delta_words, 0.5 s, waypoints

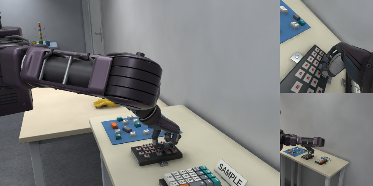R 64 406 777, 0 100 0, 96 0 30, 12, tips 15 22 91, 15 54 92, 6 37 53, -9 36 47, -19 35 43. Base. Camera 428, -1 29 96, 100 4 0

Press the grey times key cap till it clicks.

R left 16 up 12 near 7 tipnear 1 tipleft 4 open 1t500500499i500502500m500499504r500498503l500499502
